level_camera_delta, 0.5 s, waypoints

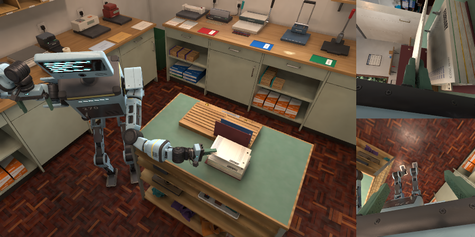R -672 732 839, 0 100 0, -99 0 -15, 110. L 201 1041 826, 98 8 19, -9 100 4, 4. Base. Camera 1166, 0 69 72, 100 0 0

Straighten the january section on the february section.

R500500500 L506500506503508500496
